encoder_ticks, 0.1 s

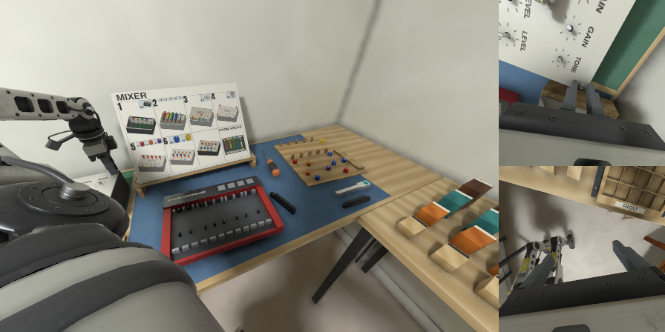R joints 34 100 -13 119 -71 104 -153, 294 -407 248, 0 0 -100, 0 -100 0, 110. L joints 44 115 -78 71 -61 68 116, 149 713 99, 0 0 -100, 28 96 0, 17. Torso joints 393. Base. Head 40 37. Camera 107 56 460, 61 51 -61, 64 -77 0
2439,3191,1901,3401,1235,3237,307,110,2554,3353,1157,2853,1349,2826,3368,17,393,0,0,2048,2504,2472

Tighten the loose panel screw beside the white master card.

2440,3191,1898,3401,1235,3235,307,110,2526,3355,1164,2853,1368,2814,3678,17,393,0,0,2048,2503,2472
